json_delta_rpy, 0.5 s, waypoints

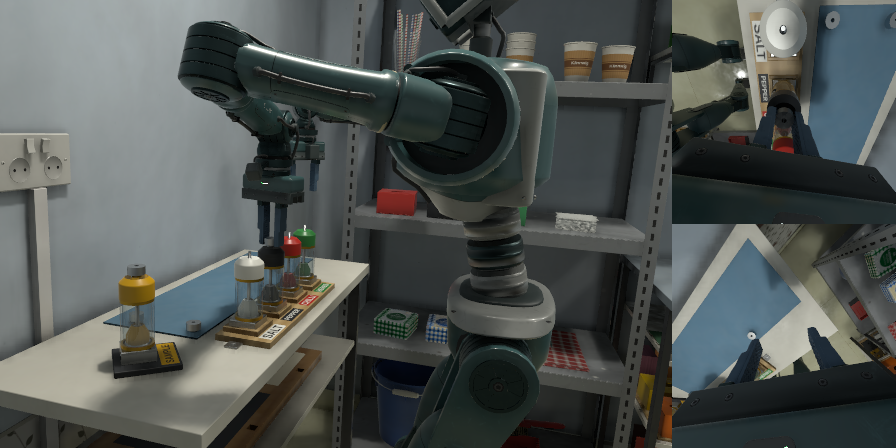R 474 -367 207, 0 0 -100, -49 -87 0, 65. L 377 53 155, 0 0 -100, 97 -23 0, 23. Base. Camera -21 978 369, 28 -94 -18, -96 -29 5

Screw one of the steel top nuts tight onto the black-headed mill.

{"right": {"position": {"x": 0.1, "y": 0.1, "z": 0.0}}, "left": {"position": {"x": 0.0, "y": 0.0, "z": -1.1}, "rotation": {"roll": 0.2, "pitch": -0.1, "yaw": -63.4}, "grip": 0.00}, "base": {"forward": -0.1, "left": 0.0, "turn_left": 0.0}}
